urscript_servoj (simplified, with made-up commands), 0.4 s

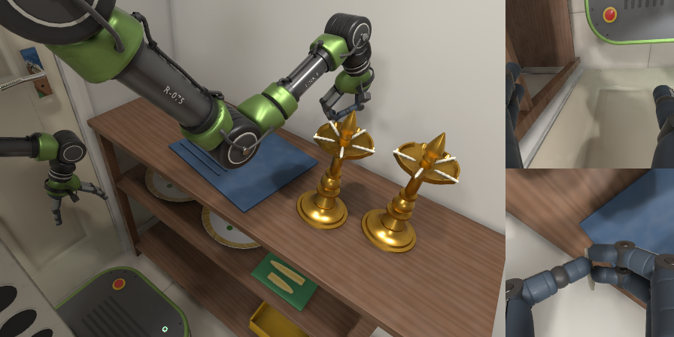R joints 13 33 89 -11 -89 -155, 659 -357 1012, -4 14 -99, -77 62 12, 0, tips 0 -7 129, 12 7 131, -12 8 131. L joints -10 -35 100 0 -95 0, 159 206 654, 17 -3 -98, -97 17 -17, 126, tips 0 75 145, 12 -74 147, -12 -74 147. Torso joints 652. Base. Camera -74 -597 1466, 62 42 -67, 61 -79 7
right: servoj([0.2271, 0.5679, 1.5456, -0.1843, -1.5585, -2.7050])
right: rq_move(255)
right: set_thumb([0.000, -0.007, 0.129])
right: set_index([0.012, 0.007, 0.131])
right: set_middle([-0.012, 0.008, 0.131])
left: servoj([-0.1781, -0.6120, 1.7487, 0.0030, -1.6595, 0.0014])
left: rq_move(0)
left: set_thumb([0.000, 0.075, 0.145])
left: set_index([0.012, -0.074, 0.147])
left: set_middle([-0.012, -0.074, 0.147])
set_torso([0.652])
set_base([0.000, 0.000, 0.0000])

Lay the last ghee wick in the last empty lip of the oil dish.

right: servoj([0.4559, 0.7091, 1.4763, -0.1141, -1.6474, -2.7369])
right: set_thumb([0.000, -0.004, 0.127])
right: set_index([0.012, 0.004, 0.129])
right: set_middle([-0.012, 0.005, 0.129])
left: servoj([-0.1793, -0.6124, 1.7490, 0.0032, -1.6595, 0.0026])
set_base([0.000, 0.000, 0.0001])
